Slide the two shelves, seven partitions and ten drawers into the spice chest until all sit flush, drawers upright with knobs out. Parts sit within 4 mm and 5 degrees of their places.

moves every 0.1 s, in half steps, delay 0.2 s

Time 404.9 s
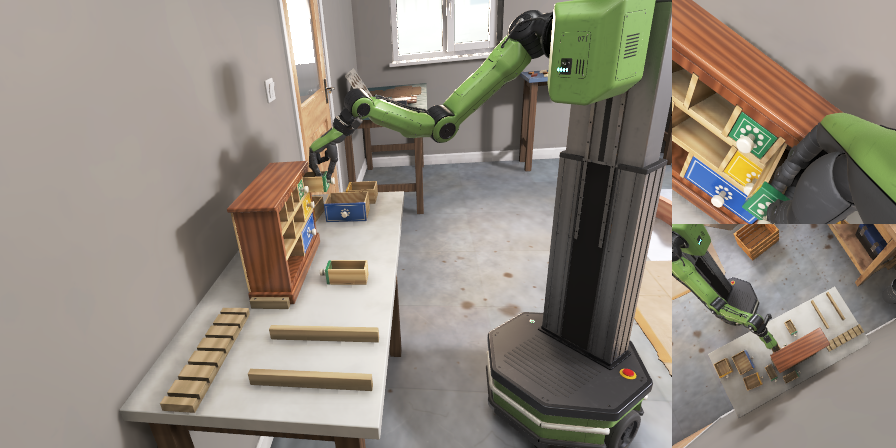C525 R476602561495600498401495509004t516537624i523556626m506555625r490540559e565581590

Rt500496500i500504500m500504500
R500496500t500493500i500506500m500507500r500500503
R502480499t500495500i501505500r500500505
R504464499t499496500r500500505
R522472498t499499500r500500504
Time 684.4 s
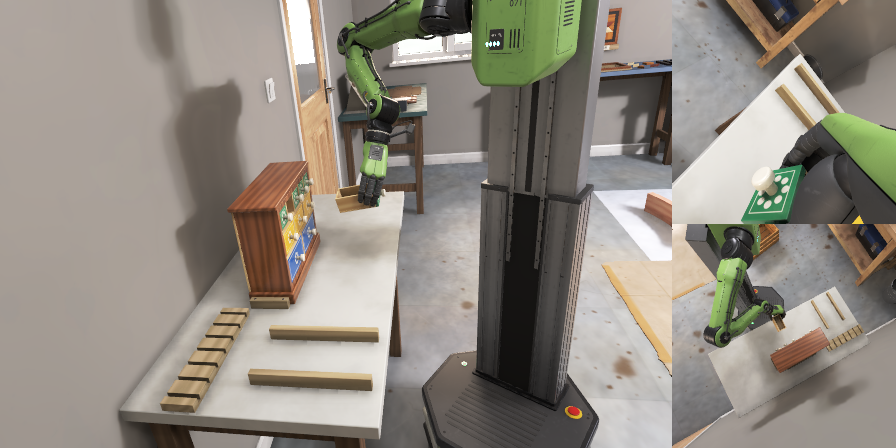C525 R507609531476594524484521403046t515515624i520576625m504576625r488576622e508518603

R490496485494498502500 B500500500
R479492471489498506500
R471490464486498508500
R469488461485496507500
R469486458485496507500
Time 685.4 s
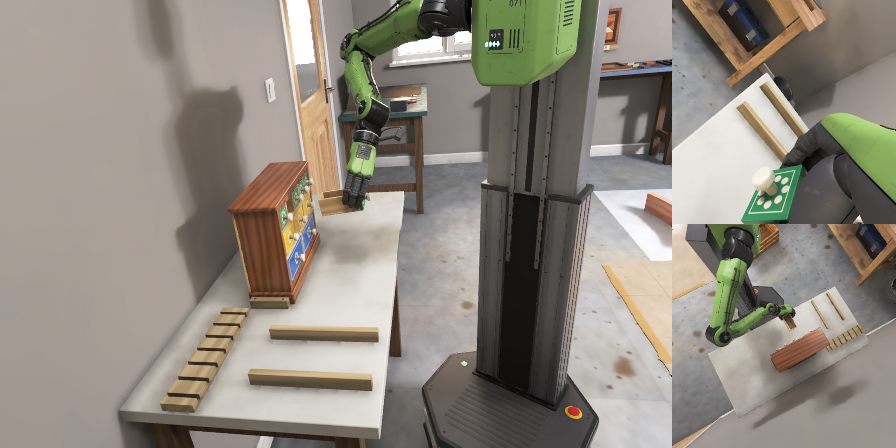C525 R496605517468594506487502401046t515515624i520576625m504576625r488576622e509524603

R459508494
R468508502
R484504503
hold
hold
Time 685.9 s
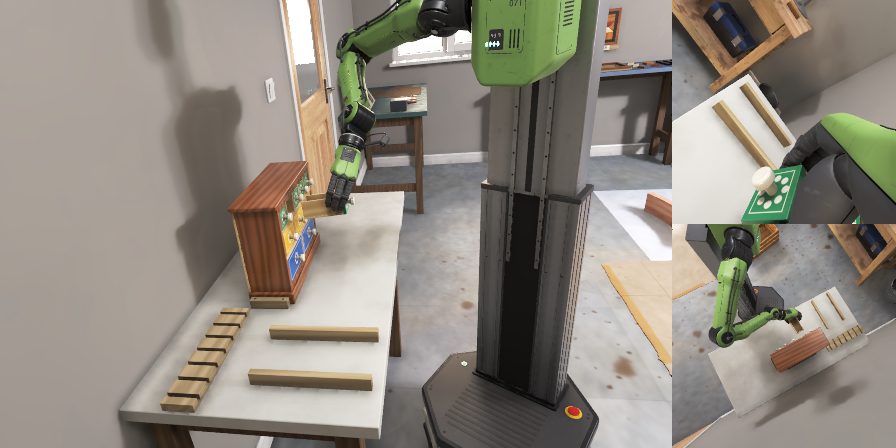C525 R486605513464593499489495401046t515515624i520576625m504576625r488576622e506523601

hold
hold
B500500502
B500500508
B500500511
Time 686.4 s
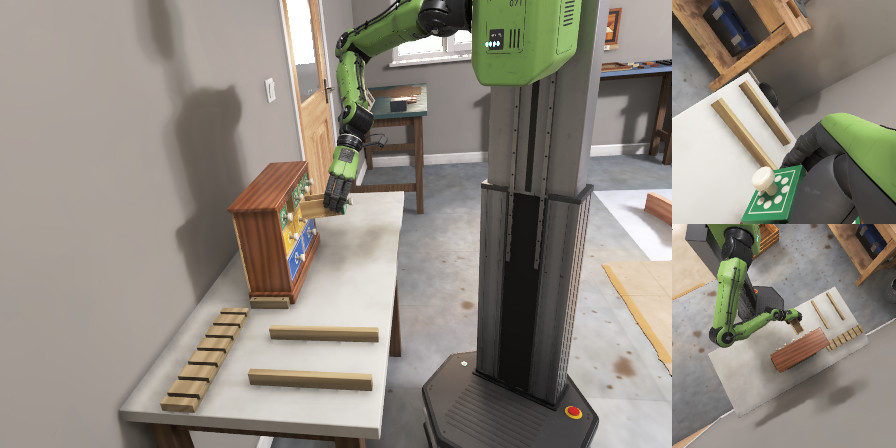C525 R485606513464593499489495401046t515515624i520576625m504576625r488576622e506523600

hold
hold
hold
hold
R493500503503502500500
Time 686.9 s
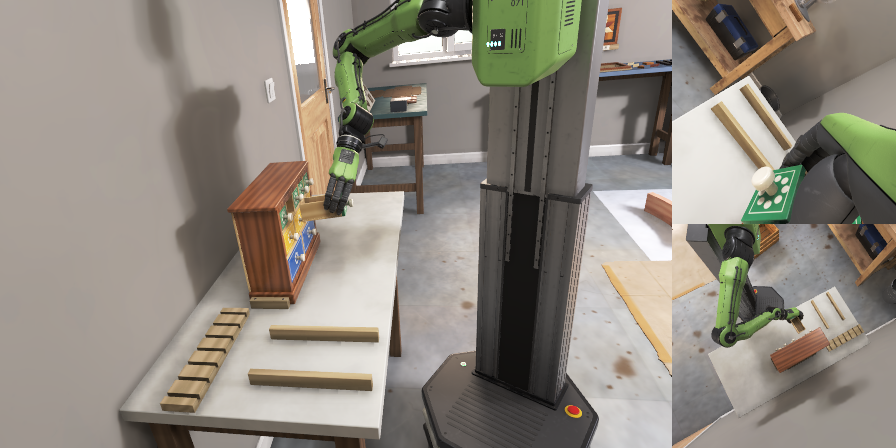C525 R485606511464593499491495401046t515515624i520576625m504576625r488576622e505523598

R485500507506504501500
R481500508507504502500
R481498508507504502500
R481498508506504501500
R483498508504504502500
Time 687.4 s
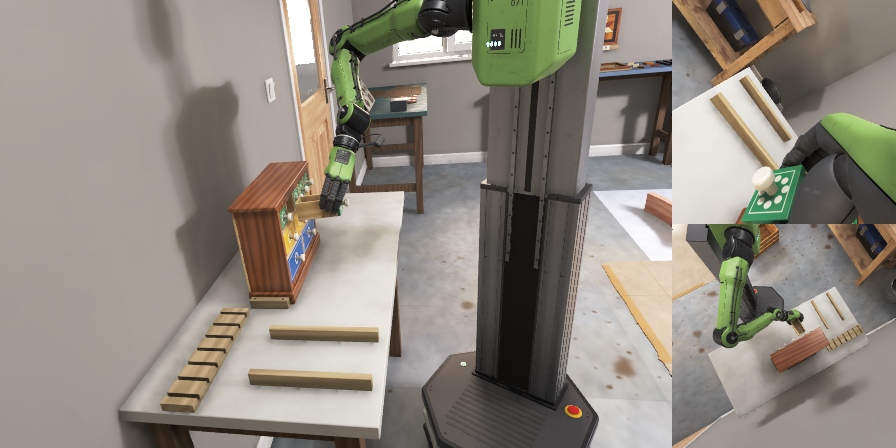C525 R482606512463593503488499401046t515515624i520576625m504576625r488576622e502520597

R490498503
hold
hold
hold
hold
hold
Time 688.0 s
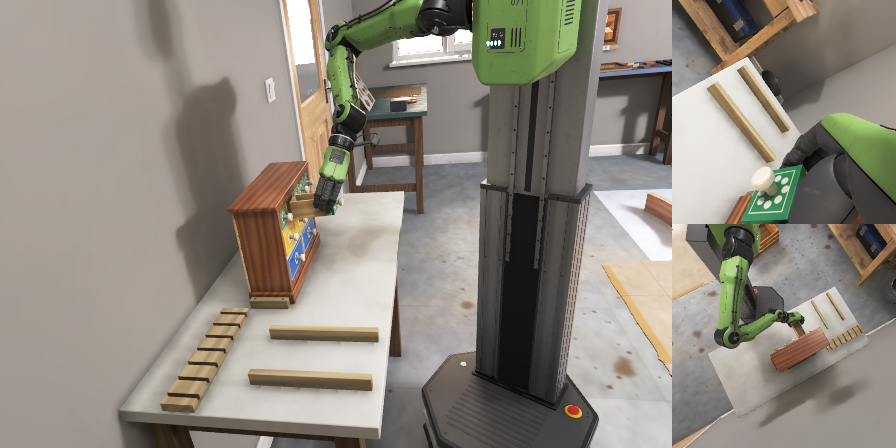C525 R479605514463593506486501401046t515515624i520576625m504576625r488576622e499517596

R502500499
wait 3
R499500498502500499500
R494500499502500496500
R490500500
R490498500500500500500
R490498500500500503500
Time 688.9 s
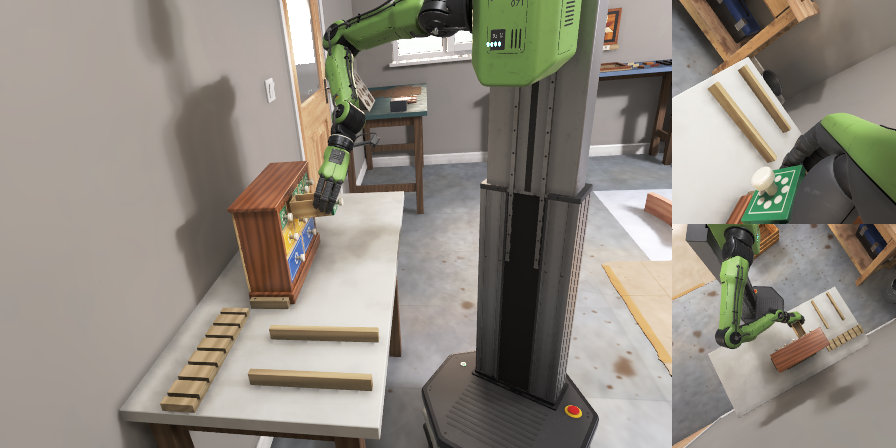C525 R479605514464593506486502401046t515515624i520576625m504576625r488576622e497516594

R491500502
R491502502
R488504502501500504500
R488504502499500506500
R491504502499498506500
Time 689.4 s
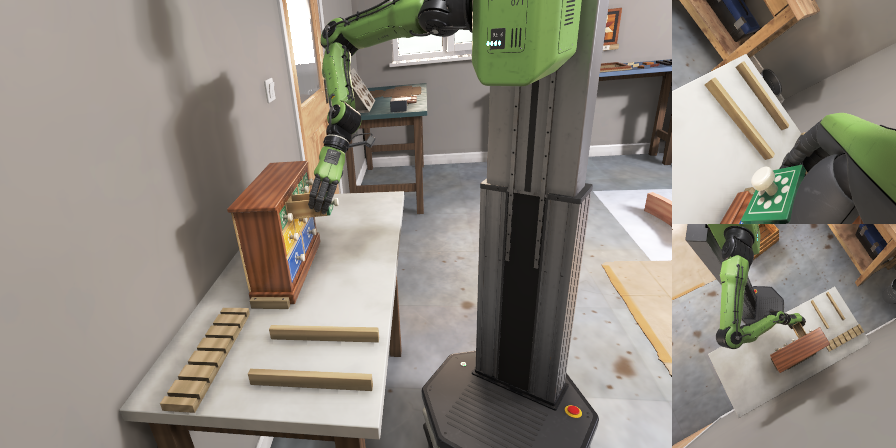C525 R476605514463593506486501401046t515515624i520576625m504576625r488576622e497515594

R491502502499498506500
R491502502
R493502501501500504500
R494502499
hold
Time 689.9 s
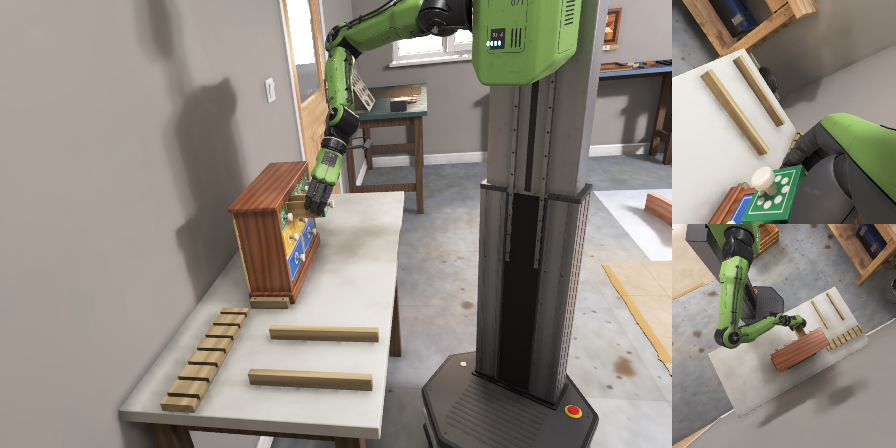C525 R473606515459591506487500401046t515515624i520576625m504576625r488576622e499518595

R502500499500500500500
R502500499
R497500500
R486498501500502500500
R476498502
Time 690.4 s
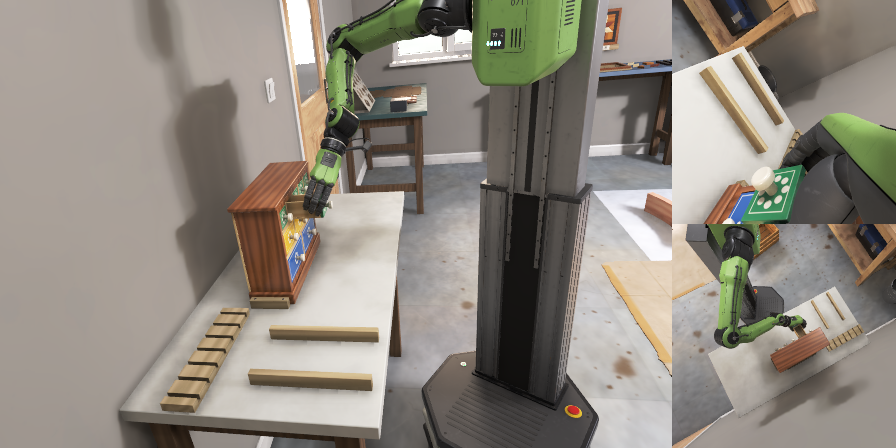C525 R472607515458591506487500401046t515515624i520576625m504576625r488576622e500519596

R471498503
R470500504
R474500503
R481498502
hold
